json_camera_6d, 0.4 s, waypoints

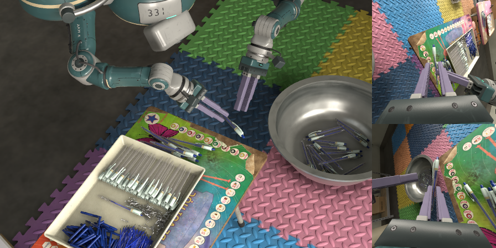R 102 -24 1757, 74 45 50, -61 76 22, 9. L 154 -49 1733, -29 94 19, -68 -6 -73, 20. Camera 1709, -5 -65 -76
{"right": {"position": [0.102, -0.024, 1.757], "rotation": [0.287, 0.466, -0.837, -0.607, 0.764, 0.217], "gripper": 0.009}, "left": {"position": [0.154, -0.049, 1.733], "rotation": [0.674, 0.340, -0.656, -0.681, -0.061, -0.730], "gripper": 0.020}}

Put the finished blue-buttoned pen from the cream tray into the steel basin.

{"right": {"position": [0.105, -0.026, 1.758], "rotation": [0.284, 0.464, -0.839, -0.601, 0.768, 0.222], "gripper": 0.007}, "left": {"position": [0.153, -0.048, 1.732], "rotation": [0.679, 0.337, -0.653, -0.675, -0.062, -0.735], "gripper": 0.020}}
